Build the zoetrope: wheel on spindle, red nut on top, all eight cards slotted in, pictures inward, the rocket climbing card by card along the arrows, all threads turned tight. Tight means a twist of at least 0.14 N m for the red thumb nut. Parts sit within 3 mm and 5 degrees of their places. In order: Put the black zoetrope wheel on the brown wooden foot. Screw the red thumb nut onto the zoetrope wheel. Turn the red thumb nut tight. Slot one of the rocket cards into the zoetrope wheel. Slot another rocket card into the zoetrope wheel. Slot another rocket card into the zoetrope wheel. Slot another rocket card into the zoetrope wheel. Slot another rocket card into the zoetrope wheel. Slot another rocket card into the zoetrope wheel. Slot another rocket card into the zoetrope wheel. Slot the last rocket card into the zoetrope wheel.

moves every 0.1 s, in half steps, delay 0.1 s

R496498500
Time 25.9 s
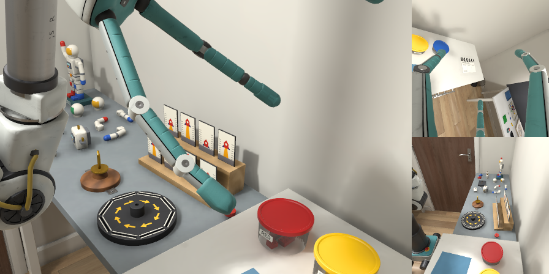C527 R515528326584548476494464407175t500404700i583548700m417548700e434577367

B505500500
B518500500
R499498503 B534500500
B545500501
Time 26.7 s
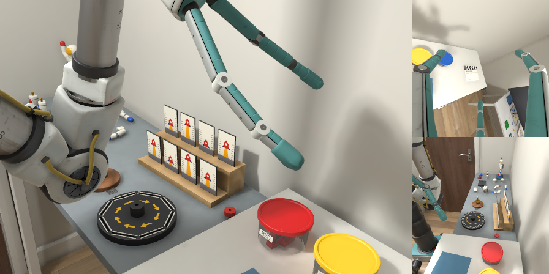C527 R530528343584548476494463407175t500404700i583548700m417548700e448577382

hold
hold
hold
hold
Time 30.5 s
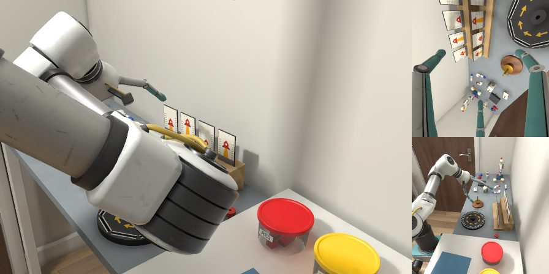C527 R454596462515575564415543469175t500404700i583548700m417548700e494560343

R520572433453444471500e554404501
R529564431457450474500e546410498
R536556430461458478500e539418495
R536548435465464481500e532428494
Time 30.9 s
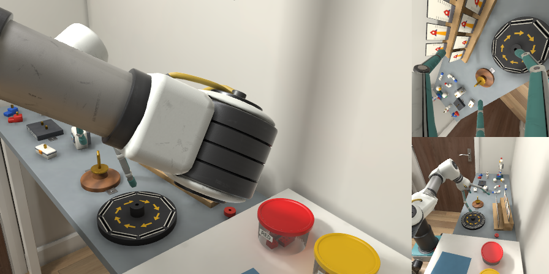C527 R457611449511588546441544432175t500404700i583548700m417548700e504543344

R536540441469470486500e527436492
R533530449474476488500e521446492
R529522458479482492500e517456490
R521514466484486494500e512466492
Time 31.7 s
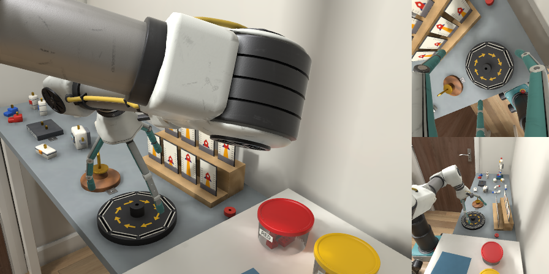C527 R465619436512595529461532413175t500404700i583548700m417548700e509532343

hold
R497498499499500498500
hold
R496502500t500505500i496498500m504498500
R496508500t500510500i491495500m509495500
R496514500t500512500i490494500m510494500
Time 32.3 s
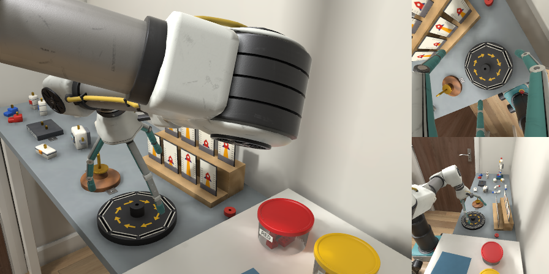C527 R465619435513595529462532413175t500405700i582547700m418547700e509532343

R496516500t500511500i490494500m509494500
R496518500t500511500i490494500m510494500
R496518500t500511500i490495500m510495500
R496520500t500511500i490495500m510495500
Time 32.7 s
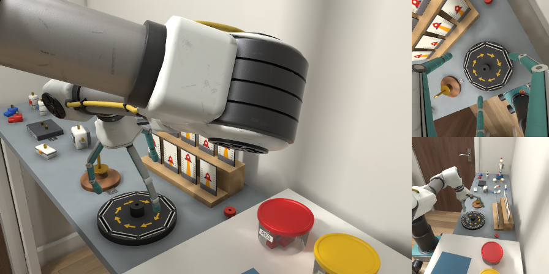C527 R465622435513595529462532413145t500421700i568539700m431539700e508533343

R496520500t500511500i490494500m510495500
R496520500t500511500i491494500m509494500
R496520500t500511500i490494500m510494500
R496518500t500511500i490494500m510494500
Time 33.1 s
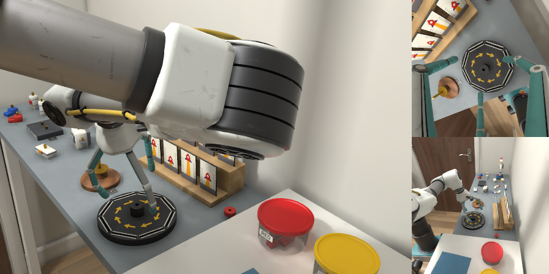C527 R465625435513595529462531413116t500436700i556532700m444533700e508535343

R497518499t500511500i490494500m510494500
R497518499t500512500i490494500m510494500
R497520499t500512500i490494500m510494500
R496516500t500512500i490494500m510494500
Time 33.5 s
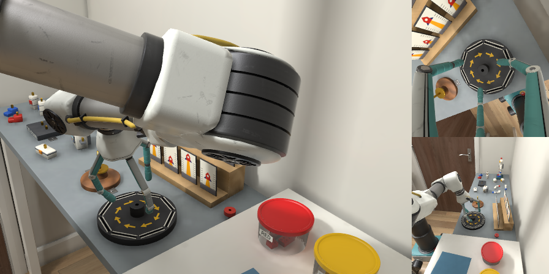C527 R465628435513595529462532413086t500451700i543525700m457525700e507537343

R496510500t500512500i489494500m511494500
Rt500512500i489494500m511494500
Rt500504499i496498499m504498499
Rt500517495i479488494m521488494
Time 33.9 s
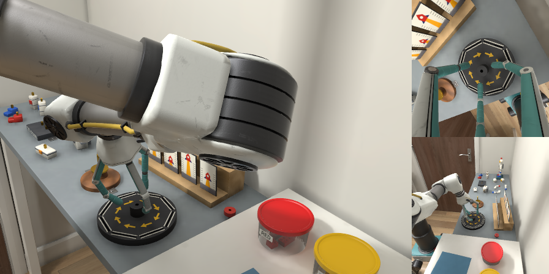C527 R465631435513595529462532413052t500468700i528516700m471517700e507538343

Rt500503500i497498500m503498500
Rt500511498i486492497m514492497
Rt500494503i507504503m493504503
hold
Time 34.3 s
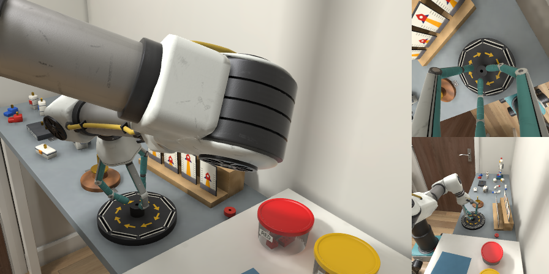C527 R465631435513595529462532413032t500476698i519511698m481511698e507538343

R496496500
Rt500498500
Ri501501500
hold
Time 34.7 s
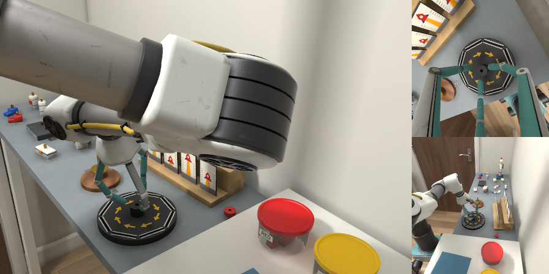C527 R464630435513595529462532413043t500472700i524514700m476514700e507538343

hold
R498508501
R498518501
R498526501
R497528499t500503500i498498500m503498500
R497526499500500500500t500508500i493496500m507496500
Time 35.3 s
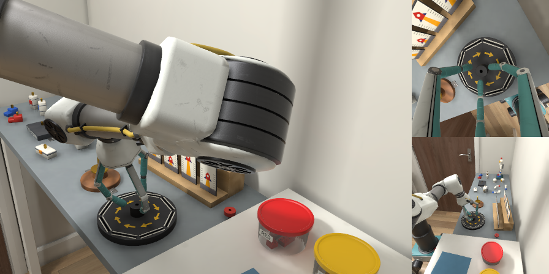C527 R464633435513595529462532413043t500472699i524514700m476514700e506539344

R497522499t500512500i490494500m511494500
R498514501t500512500i489494500m511494500
R497510499t500504498i495497498m505497498
R497506499t500515493i480489491m520489491
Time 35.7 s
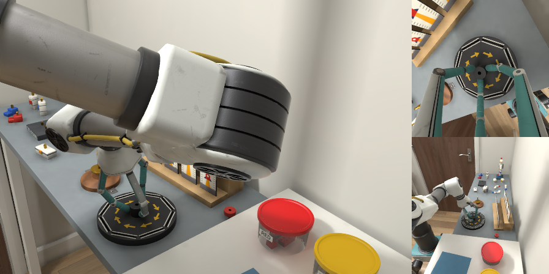C527 R464636435513595529462532413027t500480700i518510700m483510700e505541344

Rt500527488i465481482m534480482
Rt500534486i460479479m540478478
Rt500532487
R497496499i461481480
R497490499m539477480
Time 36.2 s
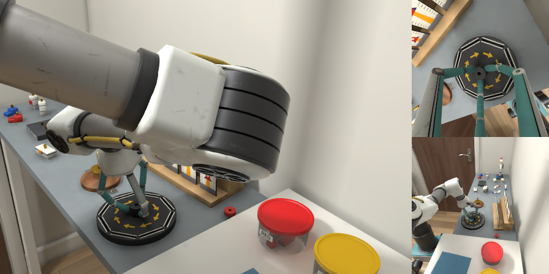C527 R464637435512595529462531413024t500481698i516507698m484509698e505541344

R497478499
R498466501
R498456501
R496454502t500530488i460481480m540476478
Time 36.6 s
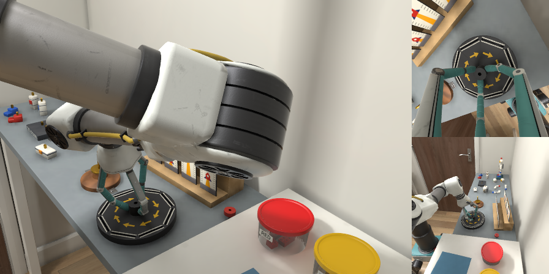C527 R464634435512595529462531413024t500482697i516509698m484510699e506540343

R496456502
R497462499
R497472499
hold
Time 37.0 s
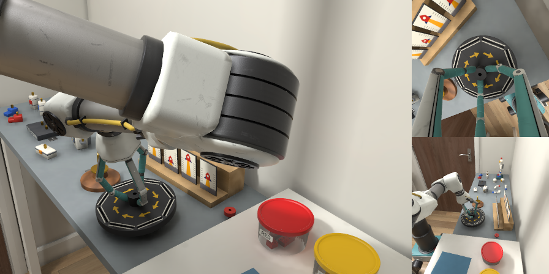C527 R464628435512595529462531413024t500483697i516509698m483510699e507537343

hold
hold
hold
R486478513498498501500
R476458529498496501500t500528489
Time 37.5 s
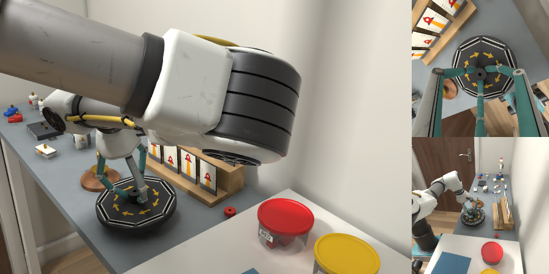C527 R464627435513595529462531413024t500483697i516509698m483510699e507536343

R458430553496494502500
R444412573495492503500
R429412593493488503500
R416424608494486505500
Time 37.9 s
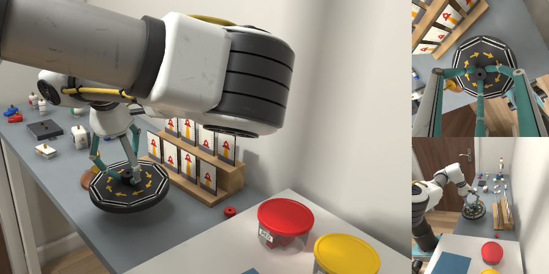C527 R459618443511596527464529411024t500482697i516509698m483510699e507533351

R407450621492484506500
R403470623492484506500i460481479m541476477
R409484616492486506500
R420492602494488505500
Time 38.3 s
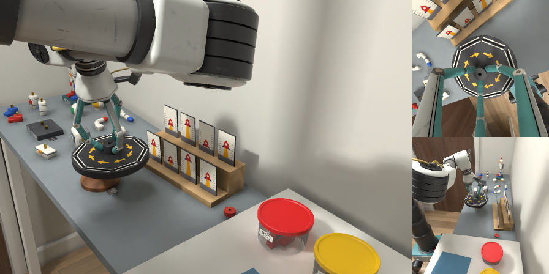C527 R445611461506597523471524407024t500482697i515510698m483510699e500528372

R442498574
R462504546498494501500
hold
R491502509t500528490i461480480m543477477
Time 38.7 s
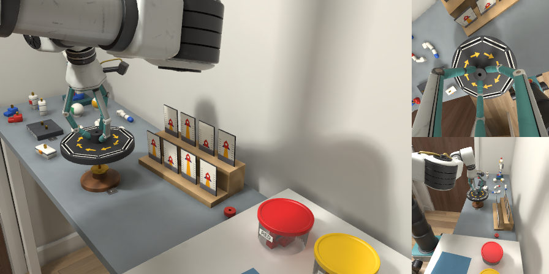C527 R436611472503598521474521406024t500483697i515510698m482509699e491528385

R496500502
hold
hold
hold
hold
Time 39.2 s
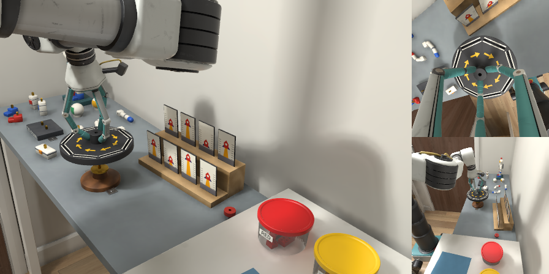C527 R436612473503598521475521405024t500483697i515510698m483510699e490528386

R497498499
R497502499
R497506499t499527490m543478476
R497510499
R496510500
R496512500
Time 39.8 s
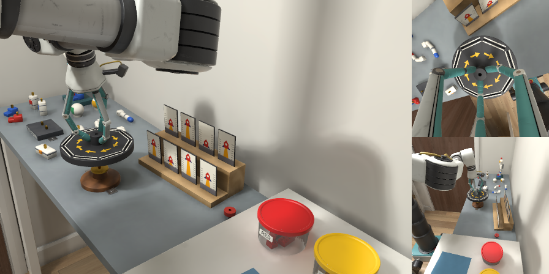C527 R436613473503598521475521406024t500483697i515510698m483510699e490529386

R496512500
R497514499
R497512499t499526491m544478476
R497512499
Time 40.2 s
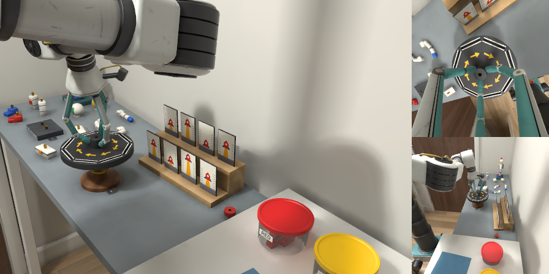C527 R436615473503598521475521405024t500483697i515510698m483510699e489530386

R497512499
R497512499
R497512499
R497512499
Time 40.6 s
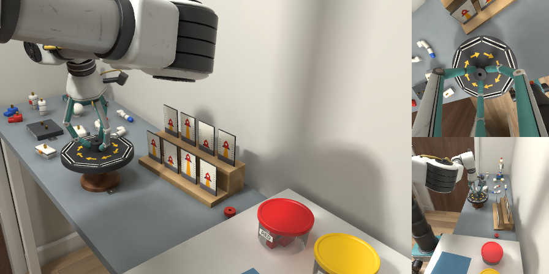C527 R436618473503598521475521405024t500483697i515510698m483510699e489532386

R497512499
R497512499
R497512499
R497514499
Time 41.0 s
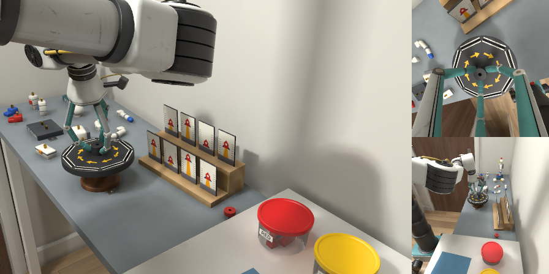C527 R436620473503598521475521406024t500483697i515510698m483510699e489533386

R497514499
R497514499500500500500t499525491m544478475
R498512501
R497512499
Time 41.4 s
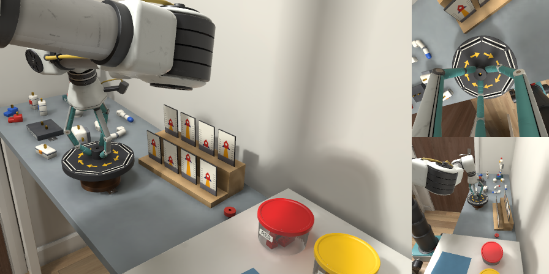C527 R436623473503598521475521405024t500483697i515510698m483510699e488534386

R497512499
R497512499
R496512500
R496512500
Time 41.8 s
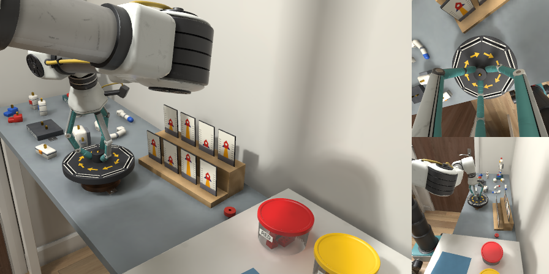C527 R436625473503598521475521405024t500483697i515510698m483510699e488536386

Rt499525492
hold
R497500499t499525492m544478475
Rt499525491m545478474
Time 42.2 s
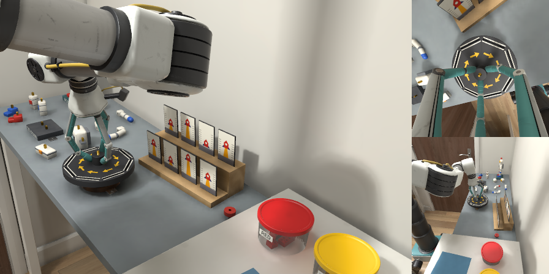C527 R436627473503598521475521406024t500483698i515510698m483510699e487537386

Rt499525491
Rt499525491i461481480m544478475
R498502501t499519494i469486487m535483483
R498500501t500506498i489495497m512494496
R498494501t500499500i501500500m499500500
R498476501t500499500i501500500m499500500
R500448500t500498500i501501500m499501500e513466500
R511412495502502499500t500498500i501501500m499501500
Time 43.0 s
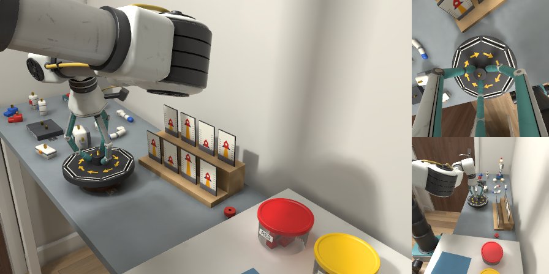C527 R436626473503598521475521405028t500481698i517511699m481511699e487536386

R529390486504504498500t500495501i504503500m497502500
R566398471507510497500t500495501i505502500m496502500
R603420456510516498500t500495501
R633452444512522497500i502501501
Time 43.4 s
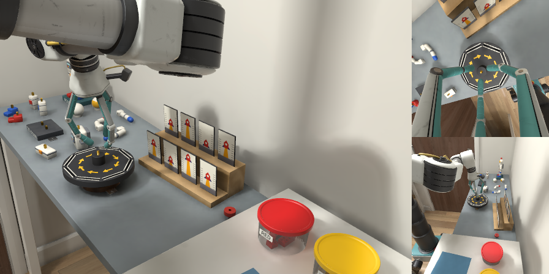C527 R440612472504597523473523406036t500476699i521513699m478513699e492528383

R649474437513524494500
R655488434511524495500t500499500i501500500
R655494436506524495500
R656498438499524498500
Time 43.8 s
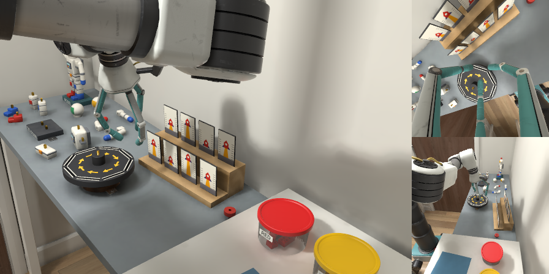C527 R465606462509595529462530413041t500473699i523514699m477514699e506525361

R658498441492526502500
R661498442481526507500
R662498444473524513500
R659502448466524518500
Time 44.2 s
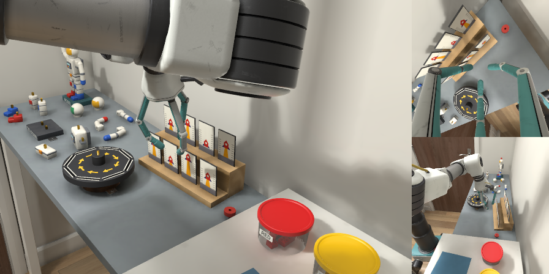C527 R487606453512596525452527417041t500473699i523513699m477514699e509522351

R647510451465522521500
R618532460469518519500e497490521
R586550471476512516500
R551570482486508509500
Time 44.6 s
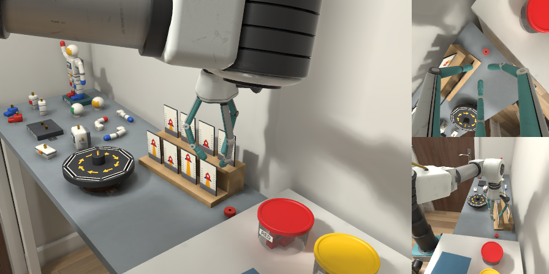C527 R510609444504600507440508420041t500473699i523513699m477514699e510518349

R526582490493504503500
R508592494
R501592497
R499588498
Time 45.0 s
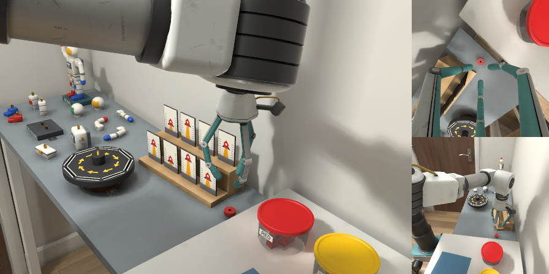C527 R516621442499600500438500422041t500473699i523513699m477514699e509523353

R497576499
R497552499
R497528499
hold
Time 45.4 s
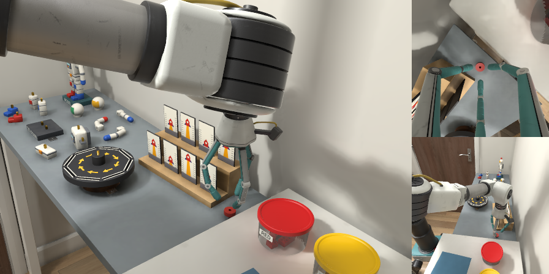C527 R517633442500600500437500422041t500473699i523513699m477514699e506530355

hold
hold
hold
R498506501
R498516501
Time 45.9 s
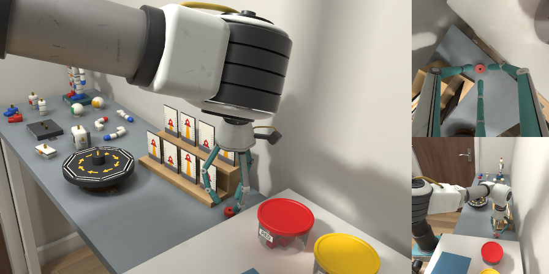C527 R517635442500600500438500422041t500473699i523513699m477514699e506530355

R498526501
R498532501t500502500i498499500m502498500e492512515
R497530499t500507500i493496500m507496500e493512512
R497524499t500511500i490494500m510494500
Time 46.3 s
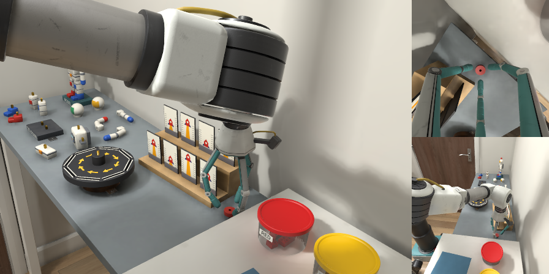C527 R517639442500600500438500422039t500474699i522513699m478513699e505532357

R497514499t500511500i490494500m510494500
R497508499t500501500i499499500m502499500
Rt500505497i491495496m509495496
Rt500512495i483490492m517490492
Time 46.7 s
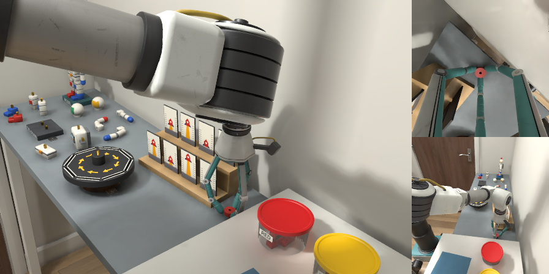C527 R517641442500600501438500422024t500482700i516509700m484510700e505533357

Rt500516494i479488491m521488491
hold
R497494499i480489492
R497486499
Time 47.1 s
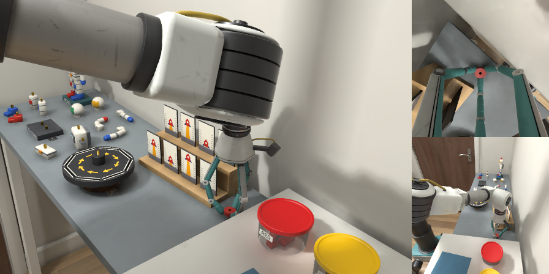C527 R517642442500600500438500422021t500483698i515508698m485509699e505533357

R497472499
R498458501
R498450501
R498446501
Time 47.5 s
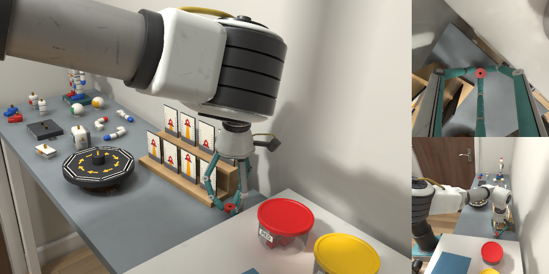C527 R517638442500600500438500422021t500483698i515508698m485509699e505532356

R496452502
R496460500
R496476500498500501500
hold
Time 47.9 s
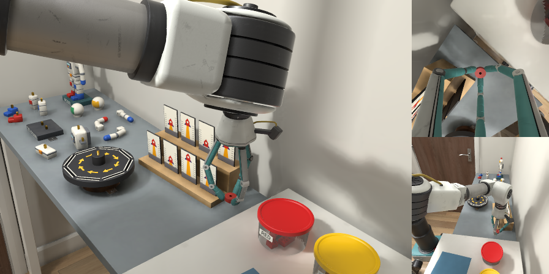C527 R517631442500600500438500422021t500483698i515508698m485509699e507528355

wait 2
R497496499
hold
R497492499
R496474500
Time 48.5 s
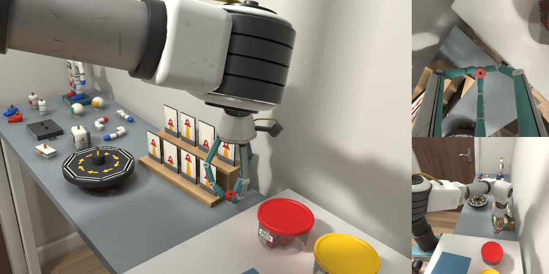C527 R517631442500600500437500422021t500483698i515508698m485509699e507528355

R488450503503498496500
R463422511507488492500
R432410519514478487500e517458470
R394424532522464481500
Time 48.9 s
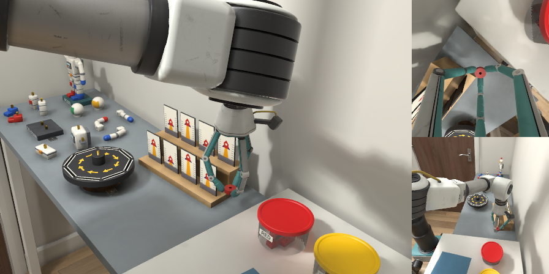C527 R516625442501600501438501421021t500483698i515508698m485509699e508525354

R365450541529454477500
R343476547529446477500
R335488553526442479500
R334492556519442484500
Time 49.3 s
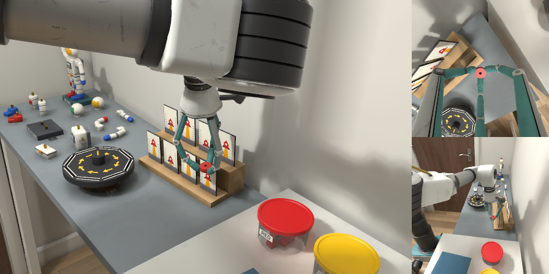C527 R499616449510598515458518411021t500483698i515508698m485509699e509523351

R335496558510442489500
R338496559499442494500
R338496560488442499500
R338494565477442502500
